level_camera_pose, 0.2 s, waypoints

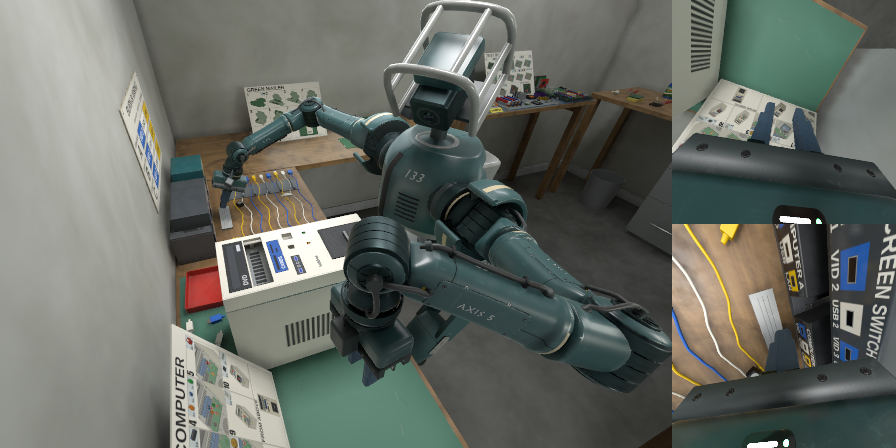R -399 681 1005, -37 92 -14, -86 -39 -33, 0. L 46 433 246, 0 100 0, 50 0 -87, 27. Base. Camera 759, 1 60 80, 100 -2 0
R400670501463592486414461467000 L511608312500600500550500413027 B500500500

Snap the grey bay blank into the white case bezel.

R396672505462591486415459468000 L512608312
